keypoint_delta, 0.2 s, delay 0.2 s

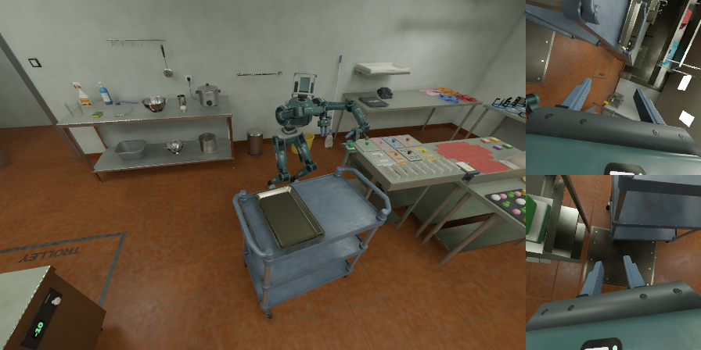R 552 874 1593, 11 85 -51, -83 -21 -52, 36. L 686 837 1436, -80 34 -49, -28 -94 -19, 77. Base. Camera 1882, 2 64 76, 100 -3 0

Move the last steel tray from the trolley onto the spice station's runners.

R500499501500501499500501499 L500500501500499500500499500 B448451424
